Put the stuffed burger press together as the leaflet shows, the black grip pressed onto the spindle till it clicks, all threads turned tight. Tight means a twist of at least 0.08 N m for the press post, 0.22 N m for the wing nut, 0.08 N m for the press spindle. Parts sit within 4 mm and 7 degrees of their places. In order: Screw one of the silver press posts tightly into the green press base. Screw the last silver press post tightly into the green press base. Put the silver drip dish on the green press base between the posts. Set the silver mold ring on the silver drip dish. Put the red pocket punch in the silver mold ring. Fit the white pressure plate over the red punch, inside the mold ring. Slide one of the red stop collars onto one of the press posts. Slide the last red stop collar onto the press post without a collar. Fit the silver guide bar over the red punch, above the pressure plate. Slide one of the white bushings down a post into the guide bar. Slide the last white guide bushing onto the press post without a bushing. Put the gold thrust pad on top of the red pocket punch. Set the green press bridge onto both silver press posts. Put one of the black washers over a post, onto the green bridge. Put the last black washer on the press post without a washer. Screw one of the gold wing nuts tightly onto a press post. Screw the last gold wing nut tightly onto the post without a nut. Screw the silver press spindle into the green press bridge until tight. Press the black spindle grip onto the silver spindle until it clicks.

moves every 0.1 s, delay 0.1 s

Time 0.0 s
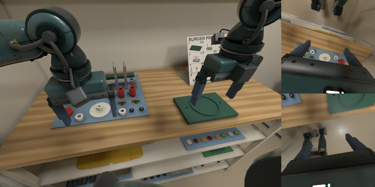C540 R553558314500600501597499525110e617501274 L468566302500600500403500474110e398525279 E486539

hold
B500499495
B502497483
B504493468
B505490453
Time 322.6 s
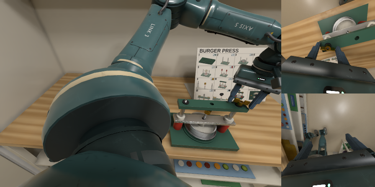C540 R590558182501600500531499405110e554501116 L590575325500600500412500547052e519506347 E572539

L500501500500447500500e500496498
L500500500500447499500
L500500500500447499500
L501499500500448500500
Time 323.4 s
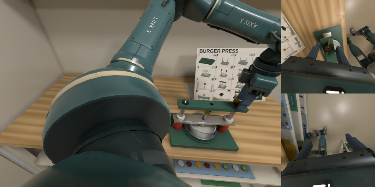C540 R590558182501600500531499405110e554501116 L590575325501600501457501410052e519501344 E572539

L501499500500446500500e501500500
L500500500500447500500e501498498
L500500500500447500500e500500500
L500500501500447500500e500500500
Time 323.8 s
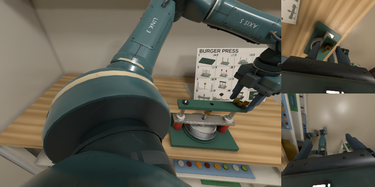C540 R590558182501600500531499405110e554501116 L590575325500600501537501407052e519501343 E572539

L500501501500448500500e500501501
L500500500500447499500
L499500500500447499500e499500500
L499500500500447500500e500501500
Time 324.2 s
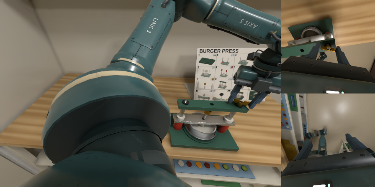C540 R590558182501600500531499405110e554501116 L590575326500600501593500463052e519501343 E572539

L500500500499447500500e500503502
L500499500500450500460e500500501
L499500500500470500460
L500500500500490500460
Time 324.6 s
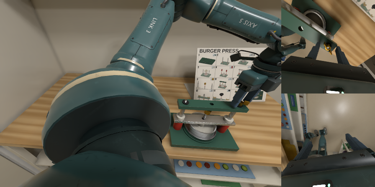C540 R590558182501600500531499405110e554501116 L590575326500600500592500540049e519501344 E572539

L500501500500498500460
hold
L500500500
hold
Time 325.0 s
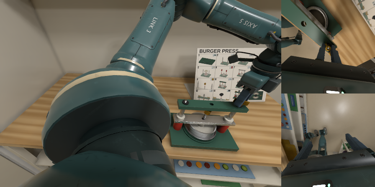C540 R590558182501600500531499405110e554501116 L590575326500600501587499549017e519501343 E572539

hold
L500500500500504500500
L500500500500523500500
L500500500500544500500
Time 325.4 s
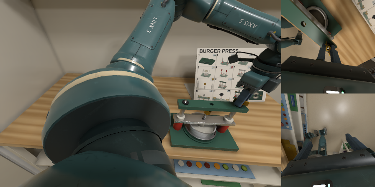C540 R590558182501600500531499405110e554501116 L590575326500600501589500546016e519501343 E572539

L500500500500552501500e500511507
L500500500500554501500
L500500500500554500500
L500500500500555500500e499509505
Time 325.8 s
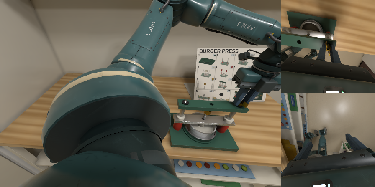C540 R590558182501600500531499405110e554501116 L590575326500600500597500475016e519505346 E572539

L500500500500554500500
L500500500500553500500e500510505
L500500499501554500500
L499500499501554500500
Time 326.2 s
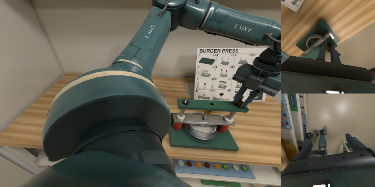C540 R590558182501600500531499405110e554501116 L590575326500600500547500412016e519509348 E572539

L499500500500554501500e500508504
L499500500500555501500e500502501
L499500499500554500500
L499500499500554500500
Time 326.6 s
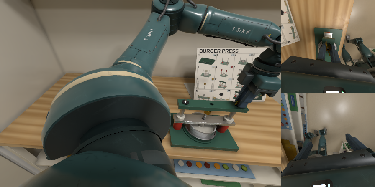C540 R590558182501600500531499405110e554501116 L590575325501600500467500406016e519511349 E572539

L499500500500555500500
L499500500500554500500e500499500
L499500500501553501500
L499500500501554500500
